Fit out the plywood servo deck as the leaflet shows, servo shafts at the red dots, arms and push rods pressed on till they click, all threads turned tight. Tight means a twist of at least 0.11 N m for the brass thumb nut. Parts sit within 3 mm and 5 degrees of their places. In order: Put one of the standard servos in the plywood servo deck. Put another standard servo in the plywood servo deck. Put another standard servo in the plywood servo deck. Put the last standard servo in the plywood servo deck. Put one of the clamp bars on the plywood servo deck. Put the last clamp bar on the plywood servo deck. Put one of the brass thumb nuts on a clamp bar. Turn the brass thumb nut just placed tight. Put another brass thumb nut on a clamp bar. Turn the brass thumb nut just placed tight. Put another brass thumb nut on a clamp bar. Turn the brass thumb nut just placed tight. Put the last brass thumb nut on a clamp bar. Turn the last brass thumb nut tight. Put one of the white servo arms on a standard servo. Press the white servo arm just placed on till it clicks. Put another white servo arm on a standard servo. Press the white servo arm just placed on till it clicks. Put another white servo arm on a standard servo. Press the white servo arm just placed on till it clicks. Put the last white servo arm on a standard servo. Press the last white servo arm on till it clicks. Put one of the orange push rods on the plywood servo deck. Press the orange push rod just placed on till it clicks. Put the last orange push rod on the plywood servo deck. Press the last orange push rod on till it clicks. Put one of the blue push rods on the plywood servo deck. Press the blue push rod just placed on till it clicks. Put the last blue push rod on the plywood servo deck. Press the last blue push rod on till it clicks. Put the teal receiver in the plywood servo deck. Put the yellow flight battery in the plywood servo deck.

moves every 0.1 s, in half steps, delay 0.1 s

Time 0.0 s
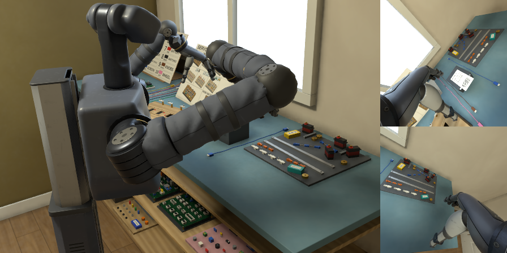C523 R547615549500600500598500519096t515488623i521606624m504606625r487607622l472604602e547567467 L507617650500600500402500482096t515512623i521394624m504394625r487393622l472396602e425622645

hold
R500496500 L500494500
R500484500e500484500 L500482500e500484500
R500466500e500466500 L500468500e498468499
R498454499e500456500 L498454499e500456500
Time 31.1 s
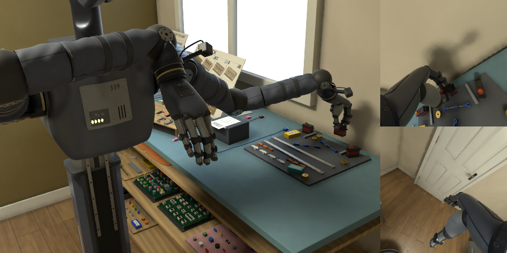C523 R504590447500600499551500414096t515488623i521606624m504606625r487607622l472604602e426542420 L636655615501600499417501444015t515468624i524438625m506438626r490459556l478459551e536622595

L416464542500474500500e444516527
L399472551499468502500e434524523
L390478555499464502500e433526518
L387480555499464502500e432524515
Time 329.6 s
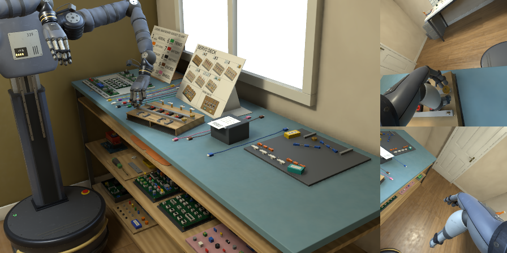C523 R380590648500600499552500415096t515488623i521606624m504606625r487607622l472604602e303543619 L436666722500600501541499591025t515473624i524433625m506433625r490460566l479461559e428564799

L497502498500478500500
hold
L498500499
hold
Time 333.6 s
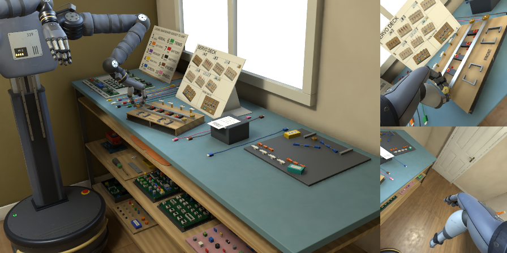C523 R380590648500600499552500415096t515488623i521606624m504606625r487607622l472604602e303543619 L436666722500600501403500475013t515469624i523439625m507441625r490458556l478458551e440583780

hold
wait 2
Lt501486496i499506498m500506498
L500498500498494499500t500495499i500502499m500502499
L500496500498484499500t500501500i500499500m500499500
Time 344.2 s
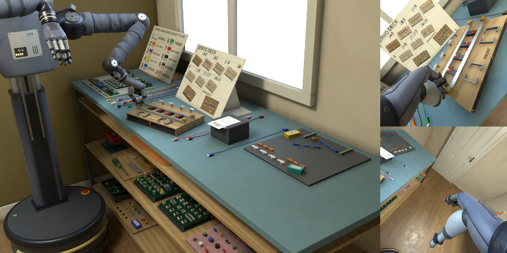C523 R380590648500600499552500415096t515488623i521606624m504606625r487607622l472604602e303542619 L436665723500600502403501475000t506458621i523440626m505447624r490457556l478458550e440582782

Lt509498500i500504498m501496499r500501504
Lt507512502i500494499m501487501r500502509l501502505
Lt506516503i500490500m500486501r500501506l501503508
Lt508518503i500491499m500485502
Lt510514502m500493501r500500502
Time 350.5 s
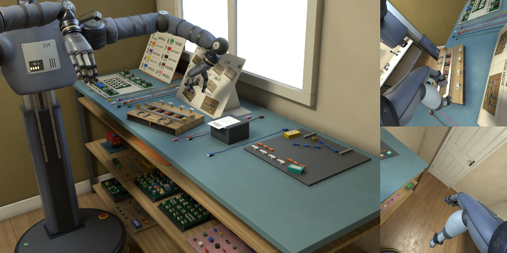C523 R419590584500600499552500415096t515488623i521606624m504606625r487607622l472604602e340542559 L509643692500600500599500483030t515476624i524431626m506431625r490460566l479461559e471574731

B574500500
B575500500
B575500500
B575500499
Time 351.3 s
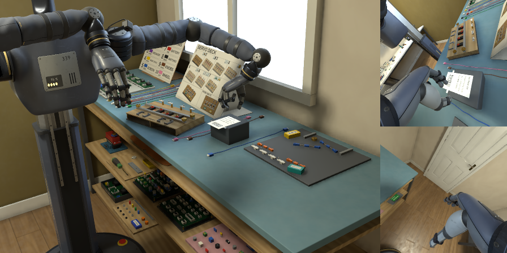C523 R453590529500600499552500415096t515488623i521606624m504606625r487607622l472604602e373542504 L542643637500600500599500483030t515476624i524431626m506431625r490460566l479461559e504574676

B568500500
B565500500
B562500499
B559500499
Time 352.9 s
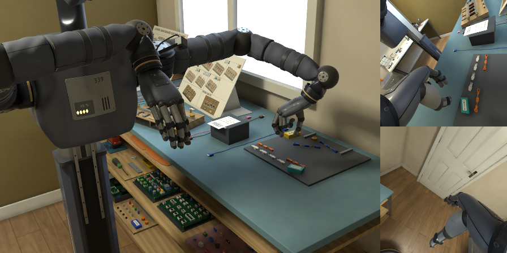C523 R491590466500600500552500415096t515488623i521606624m504606625r487607622l472604602e413542438 L580643574500600500599500483030t515476624i524431626m506431625r490460566l479461559e544574610

hold
L505500503500496500500
L517500503500488500500
L523502509500476500500
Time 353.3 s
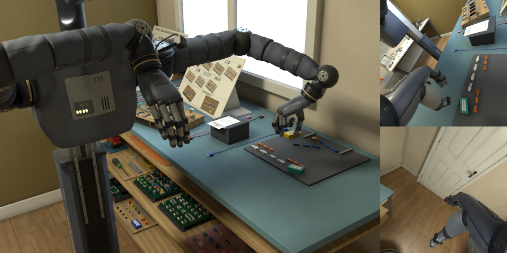C523 R490590466500600499552500415096t515488623i521606624m504606625r487607622l472604602e413542438 L581643575500600500599500485030t515476624i524431626m506431625r490460566l479461559e544574610

L526504518500462500500
L526506527500448500500
L526508534500436500500
L524508538500432500500
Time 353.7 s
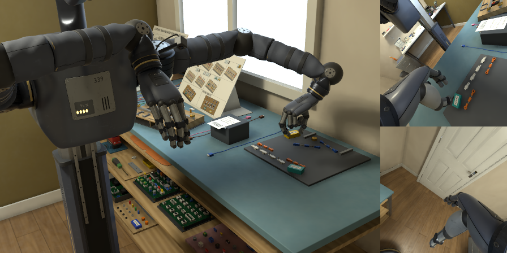C523 R490590466500600499552500415096t515488623i521606624m504606625r487607622l472604602e413542438 L586644579500600500599500517030t515476624i524431626m506431625r490460566l479461559e545574610

L522508537501430498500
L522510537501430498500
L522510537498430499500
L521508539498430499500e479492527
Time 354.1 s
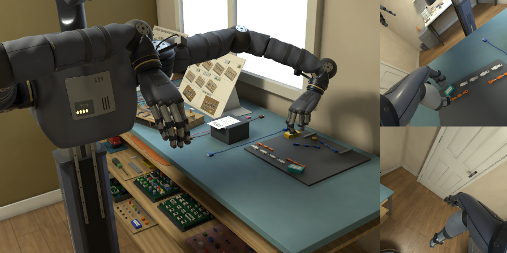C523 R490590466500600499552500415096t515488623i521606624m504606625r487607622l472604602e413542438 L592647587500600501577500564030t515476624i524431626m506431625r490460566l479461559e542572613

L521508539501430498500e477494530
L522508537501430498500e474494531
L522508537500430500500
L522508537498430499500
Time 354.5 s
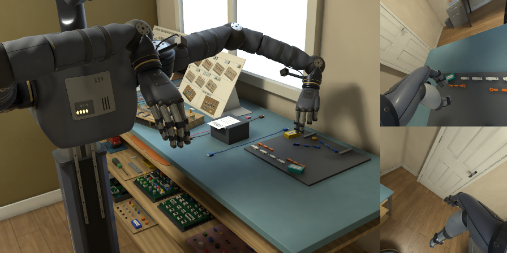C523 R490590466500600499552500415096t515488623i521606624m504606625r487607622l472604602e413542438 L596648595500600501534500594030t515476624i524431626m506431625r490460566l479461559e538571619

L522510537499432497500
L519510537501432498500
L520510536500430500500
L522508537501430498500e470488526
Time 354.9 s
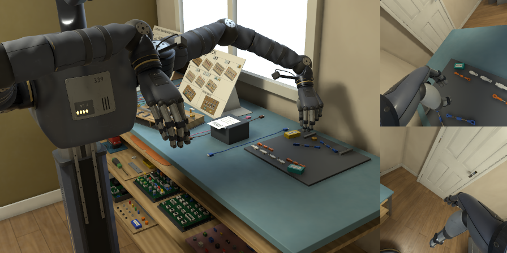C523 R490590466500600499552500415096t515488623i521606624m504606625r487607622l472604602e413542438 L601650602500600500489500599030t515476624i524431626m506431625r490460566l479461559e532568625

L522508537501430498500
L522508537501430498500
L522510537500430500500
L522510537501430498500
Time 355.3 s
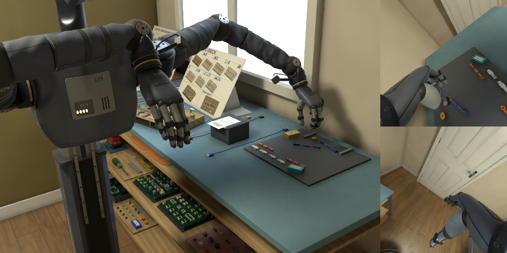C523 R490590466500600499552500415096t515488623i521606624m504606625r487607622l472604602e413542438 L606653611499600500435499576030t515476624i524431626m506431625r490460566l479461559e526564629

L522510537501430498500
L522508537501430498500
L522508537501432498500
L521508534500434500500
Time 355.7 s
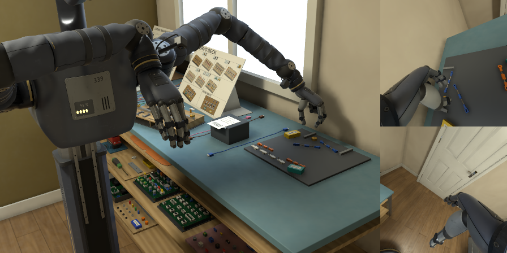C523 R490590466500600499552500415096t515488623i521606624m504606625r487607622l472604602e413542438 L611655619500600500406500533030t515476624i524431626m506431625r490460566l479461559e527558627

L521508531500436500500
L518510528502442501500
L516510524503452499500
L514510523501458498500
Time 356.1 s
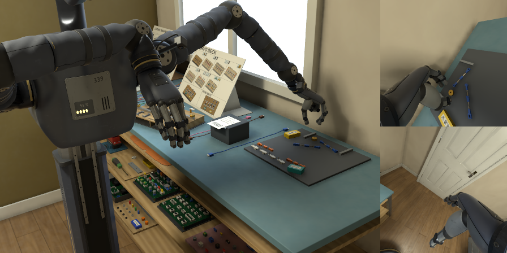C523 R490590466500600499552500415096t515488623i521606624m504606625r487607622l472604602e413542438 L615657626499600500401499489030t515476624i524431626m506431625r490460566l479461559e536552616

L512516519500460500500
L510524518500464500500
L507534516502472501500
L505540510502482501500
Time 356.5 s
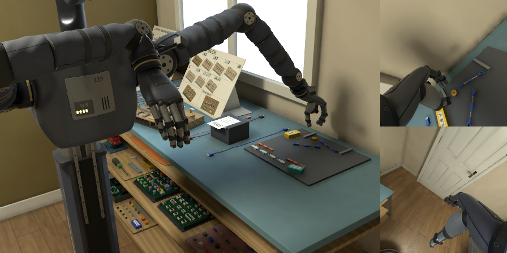C523 R490590466500600499552500415096t515488623i521606624m504606625r487607622l472604602e413542438 L618661630500600499408500462030t515476624i524431626m506431625r490460566l479461559e544553604

L501538505500492500500
L500528504501496498500
L499516502
L497506501
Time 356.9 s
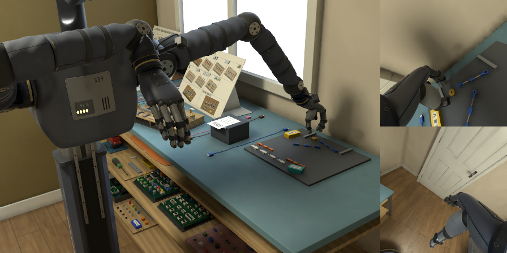C523 R490590466500600499552500415096t515488623i521606624m504606625r487607622l472604602e413542438 L619668631500600500410500456030t515476624i524431626m506431625r490460566l479461559e548560601

hold
hold
L500500500
hold
hold
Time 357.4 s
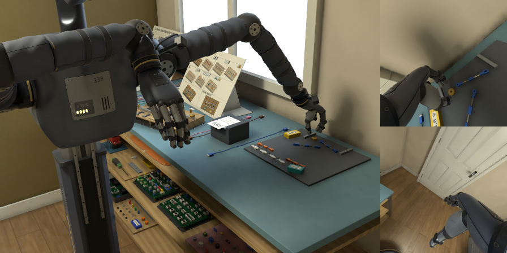C523 R490590466500600499552500415096t515488623i521606624m504606625r487607622l472604602e413542438 L619668631500600500410500456030t515476624i524431626m506431625r490460566l479461559e548560601

hold
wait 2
L501500498
hold
L499498497
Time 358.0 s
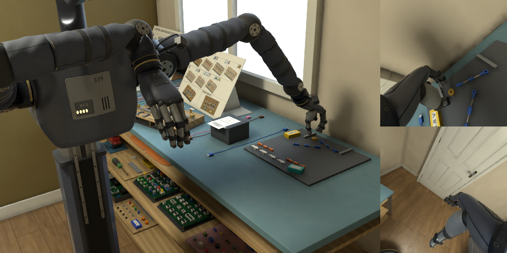C523 R490590466500600499552500415096t515488623i521606624m504606625r487607622l472604602e413542438 L619669631500600500410500456030t515476624i524431626m506431625r490460566l479461559e548561601

L499498497
hold
L500502500
L500510500
L501518498500502500500
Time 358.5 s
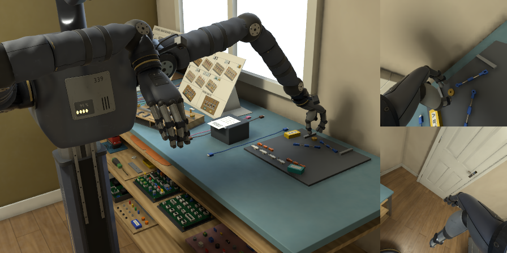C523 R490590466500600499552500415096t515488623i521606624m504606625r487607622l472604602e413542438 L619668631500600500410500456030t515476624i524431626m506431625r490460566l479461559e549560600

L499524497
L502524497
L501524498
L500518500
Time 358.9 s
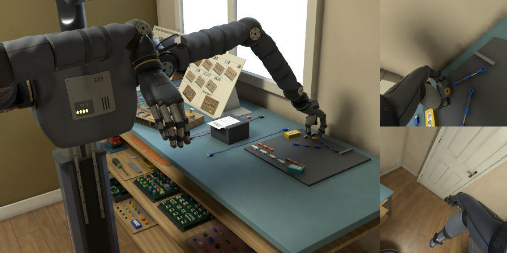C523 R490590466500600499552500415096t515488623i521606624m504606625r487607622l472604602e413542438 L619673630500600500410500457030t515476624i524431626m506431625r490460566l479461559e549565601

L500510500
L498504499
hold
hold
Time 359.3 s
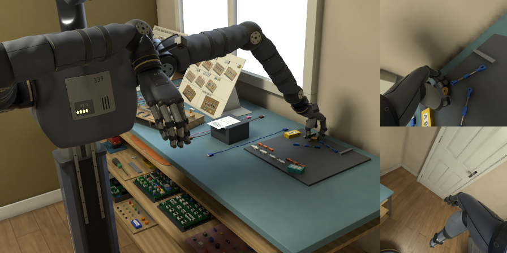C523 R490590466500600499552500415096t515488623i521606624m504606625r487607622l472604602e413542438 L619676630500600500410500457030t515476624i524431626m506431625r490460566l479461559e549567601

L500500500
hold
hold
Lt500495500i500506500m500505500
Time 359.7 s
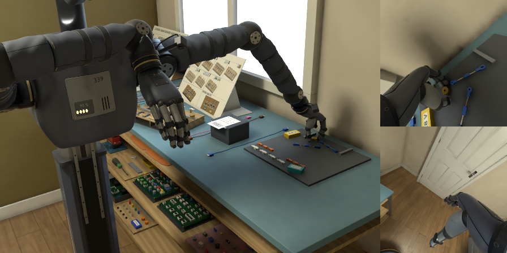C523 R490590466500600499552500415096t515488623i521606624m504606625r487607622l472604602e413542438 L619676630500600500410500457030t515476624i524431626m506431625r490460566l479461559e549567601

hold
Lt500495500i500507500m500505500
Lt499495500i500507500m500505500
Li500507500m500505500
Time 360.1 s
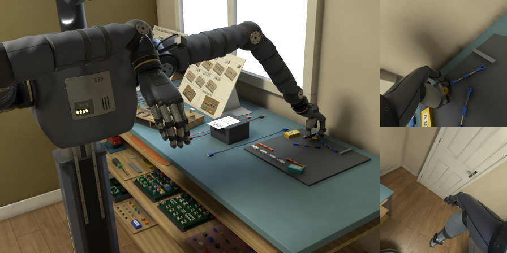C523 R490590466500600499552500415096t515488623i521606624m504606625r487607622l472604602e413542438 L619676630500600500410500457020t516471624i524437626m506436625r490460566l479461559e549567601

Lt500496500i500507499m500505500
Lt500497499i499503499m500502499
Lt501491497i499504498m500503498r500500499l500500499
Lt502485496i498506498m500505497r500500497l501500497
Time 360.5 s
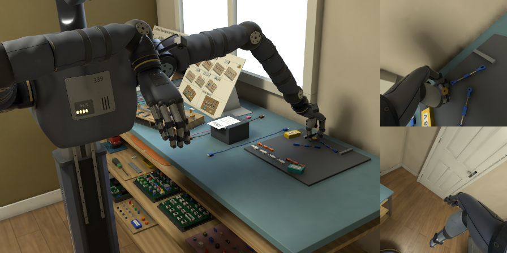C523 R490590466500600499552500415096t515488623i521606624m504606625r487607622l472604602e413542438 L619676630500600500410500457015t515470625i524442626m506439626r490460566l479461559e549567601

Lt502484495i498507497m500506497
Li498508497m499507497r500500497
Lr500500497l501499497
hold
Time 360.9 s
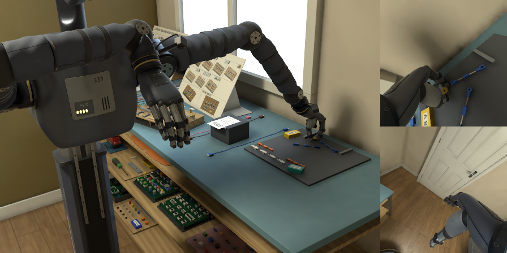C523 R490590466500600499552500415096t515488623i521606624m504606625r487607622l472604602e413542438 L619676630500600500410500457012t515468624i524442625m506439625r490460562l479461556e549567601

Lr500500497
Lr500499497l500500498
L500498500t501488497i499507498l500500498
L500496500t501490497i499506498m500505498r500499497
L500490500l500499499
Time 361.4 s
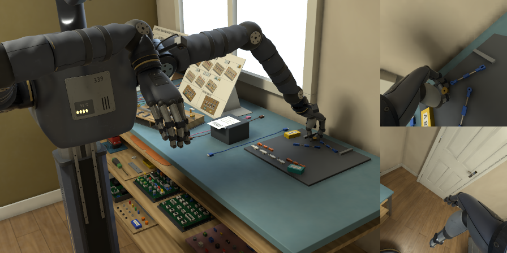C523 R490590466500600499552500415096t515488623i521606624m504606625r487607622l472604602e413542438 L619676630500600500410500457012t515468624i524442626m506439625r490459559l479460553e549567601

L500480500r500499498l500499499
L500466500
L498452499
L496440495500504500500r499498499l500499499
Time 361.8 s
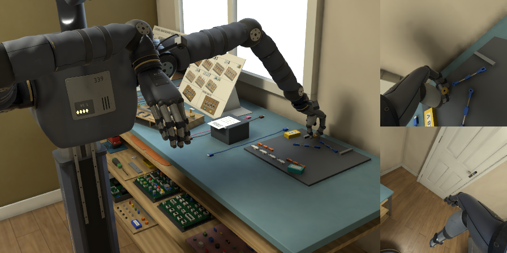C523 R490590466500600499552500415096t515488623i521606624m504606625r487607622l472604602e413542438 L619672630500600500410500457013t515469624i524442626m506439625r490458556l479459551e549564601

L491436488500510500500
L483444478499518502500
L473460467499528502500
L468474460500534500500
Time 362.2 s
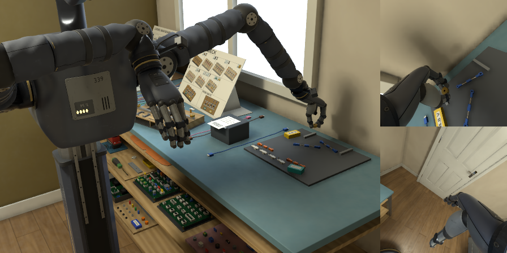C523 R490590466500600499552500415096t515488623i521606624m504606625r487607622l472604602e413542438 L617660628500600500407500463013t515469624i524442626m506439625r490457556l478458551e545551603

L462486451500542500500
L455494443499548502500
L452498433499554502500
L443498424500560500500t501488497m500506498
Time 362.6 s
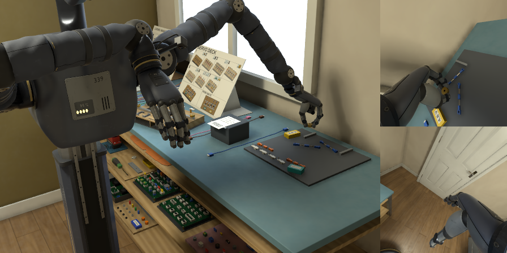C523 R490590466500600499552500415096t515488623i521606624m504606625r487607622l472604602e413542438 L609656617500600500400500493013t515469624i524442626m506439625r490457556l478458550e535546614

L437498415500568500500t501486496i499507498
L435498411497572501500t501485495m500507497
L435498414497572501500e469516532
L435498414499570502500e481512519
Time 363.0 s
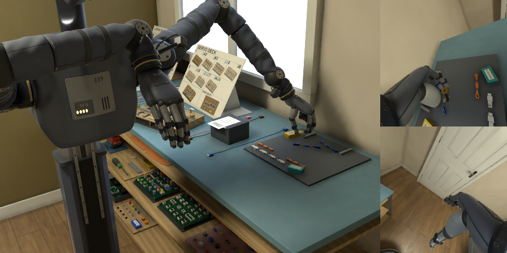C523 R490590466500600500552500415096t515488623i521606624m504606625r487607622l472604602e413542438 L596656600500600501408500540012t514468624i524442626m506439625r490457556l478458550e524548625

L437498411499572502500t502486496m500508497e490512513
L436498409499572502500
L435498411499572502500
L434498413499572502500
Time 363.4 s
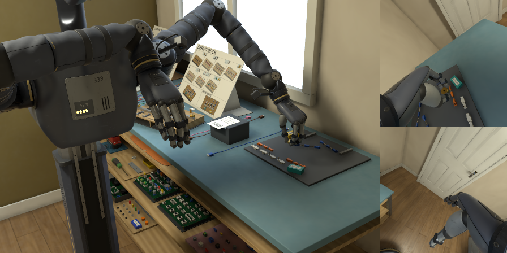C523 R490590466500600499552500415096t515488623i521606624m504606625r487607622l472604602e413542438 L582655581500600501442500581011t515467624i524444625m506438626r490457556l478458550e522550628

L434498413499570502500
L435498411499570502500
L437498415499570502500t500489497i499504499e535520477
L443498424499562502500t500488496i499505498m500509496e535526477
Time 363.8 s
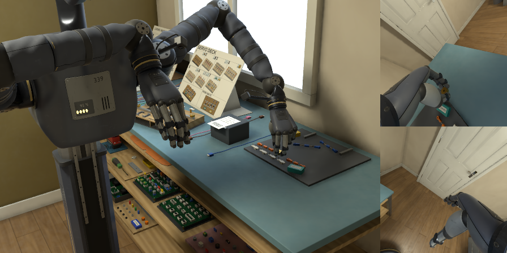C523 R490590466500600499552500415096t515488623i521606624m504606625r487607622l472604602e413542438 L568655562500600501491499600011t516467624i524444625m506438626r490457556l478458550e527552625

L452498436500552500500t500489497i499504499m500508497
L465500453500536500500t500491498i499503499m500507497
L478500470499522502500i499502499
L489498487499512502500t500491497
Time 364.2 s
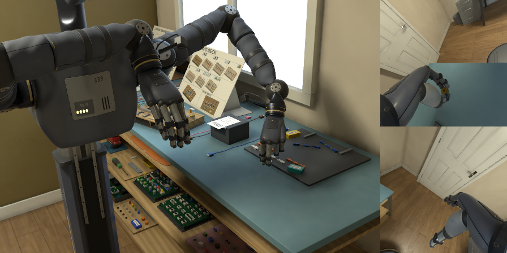C523 R490590466500600499552500415096t515488623i521606624m504606625r487607622l472604602e413542438 L558655548500600501530499596011t515468624i524444626m506438626r490457556l478458550e534556620

L498498496t500490497
hold
hold
hold
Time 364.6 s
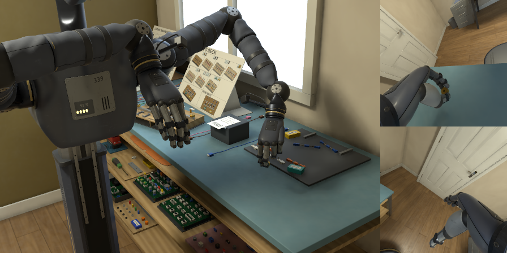C523 R490590466500600499552500415096t515488623i521606624m504606625r487607622l472604602e413542438 L557655547500600500535500594011t515468624i524443625m506438626r490457556l478458550e535557619

B497500500
B492500500
B486500500
B481500500
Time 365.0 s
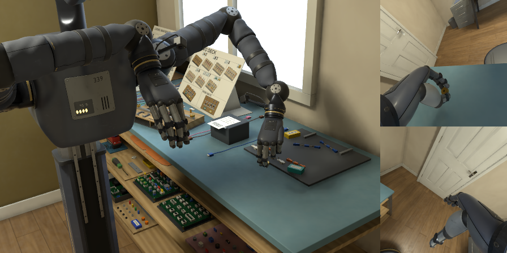C523 R490590468499600500552500415096t515488623i521606624m504606625r487607622l472604602e412542439 L556655548499600501535500594011t515468624i524443625m506438626r490457556l478458550e534557620

B475500500
B470500500
B464500500
B459500500
